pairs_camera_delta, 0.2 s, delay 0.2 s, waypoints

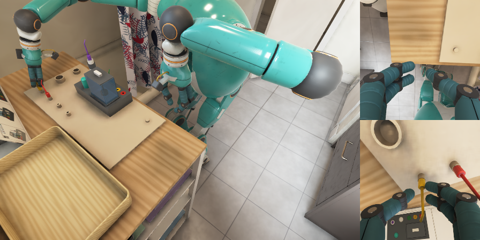R -570 -153 825, -30 73 62, 51 67 -54, 16, tips 0 -17 145, 12 16 146, -12 16 147. L -15 -48 614, -3 65 76, -78 -50 39, 17, tips 0 18 146, 12 -16 147, -12 -16 146. Base. Camera 1451, 4 -65 -76

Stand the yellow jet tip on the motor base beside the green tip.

R: position x=+0 y=+12 z=+15 rotation rx=+0.0 ry=-0.1 rz=+0.0 grip=+1 thumb thumb_x=+0 thumb_y=+0 thumb_z=+0 index index_x=+0 index_y=+0 index_z=+0 middle middle_x=+0 middle_y=+0 middle_z=+0 | L: position x=+0 y=+0 z=+0 rotation rx=-0.1 ry=+0.1 rz=-0.1 grip=+1 thumb thumb_x=+0 thumb_y=+0 thumb_z=+0 index index_x=+0 index_y=-1 index_z=+0 middle middle_x=+0 middle_y=-1 middle_z=+0 | base forward=+0 left=+0 turn_left=+0.0
